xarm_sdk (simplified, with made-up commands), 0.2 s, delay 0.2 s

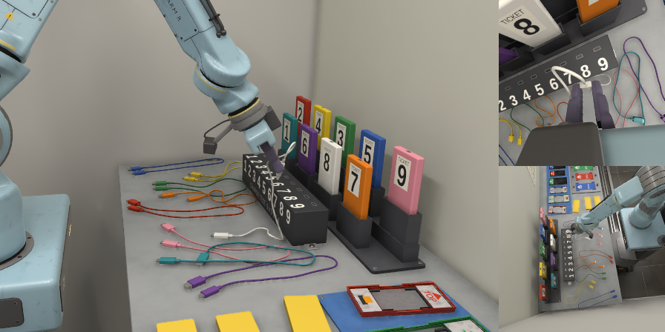R 550 97 934, 52 -10 -85, -21 -98 -1, 14. Base. Camera 254 -732 1212, 27 91 -31, 96 -27 3
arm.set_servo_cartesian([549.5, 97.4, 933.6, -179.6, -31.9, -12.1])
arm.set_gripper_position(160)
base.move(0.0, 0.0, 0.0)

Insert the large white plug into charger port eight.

arm.set_servo_cartesian([586.1, 96.5, 926.7, -179.4, -46.0, -3.3])
arm.set_gripper_position(1)
